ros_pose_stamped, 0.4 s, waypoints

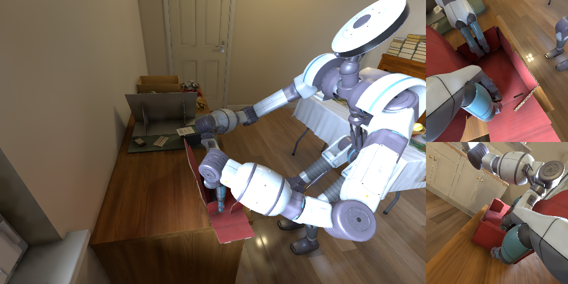R 718 15 34, -1 25 -97, 3 97 25, 22, tips 21 44 152, 30 86 155, 5 87 154. L 748 220 30, -10 42 -90, -4 90 42, 0, tips 23 -51 150, 30 -72 153, 7 -71 152. Base. Camera 926 737 726, -21 -80 -56, -97 23 4
right_pose: {position: {x: 0.7176, y: 0.0153, z: 0.0337}, orientation: {x: -0.013, y: -0.992, z: -0.127, w: 0.005}}
right_gripper: {position: 0.0222}
right_thumb: {thumb_x: 0.0211, thumb_y: 0.0441, thumb_z: 0.1524}
right_index: {index_x: 0.0296, index_y: 0.0862, index_z: 0.1546}
right_middle: {middle_x: 0.0050, middle_y: 0.0871, middle_z: 0.1541}
left_pose: {position: {x: 0.7483, y: 0.2195, z: 0.0303}, orientation: {x: 0.031, y: -0.975, z: -0.216, w: 0.045}}
left_gripper: {position: 0.0001}
left_thumb: {thumb_x: 0.0230, thumb_y: -0.0512, thumb_z: 0.1503}
left_index: {index_x: 0.0304, index_y: -0.0723, index_z: 0.1529}
left_middle: {middle_x: 0.0066, middle_y: -0.0711, middle_z: 0.1524}
base: {forward: 0.0000, left: 0.0000, turn_left: 0.000}

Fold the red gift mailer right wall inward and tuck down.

right_pose: {position: {x: 0.7169, y: 0.0193, z: 0.0301}, orientation: {x: -0.014, y: -0.997, z: -0.080, w: 0.003}}
right_gripper: {position: 0.0249}
right_thumb: {thumb_x: 0.0211, thumb_y: 0.0450, thumb_z: 0.1513}
right_index: {index_x: 0.0296, index_y: 0.0896, index_z: 0.1544}
right_middle: {middle_x: 0.0050, middle_y: 0.0905, middle_z: 0.1541}
left_pose: {position: {x: 0.7484, y: 0.2195, z: 0.0194}, orientation: {x: 0.030, y: -0.974, z: -0.221, w: 0.046}}
left_gripper: {position: 0.0000}
left_thumb: {thumb_x: 0.0243, thumb_y: -0.0699, thumb_z: 0.1427}
left_index: {index_x: 0.0294, index_y: -0.0564, index_z: 0.1476}
left_middle: {middle_x: 0.0068, middle_y: -0.0657, middle_z: 0.1500}
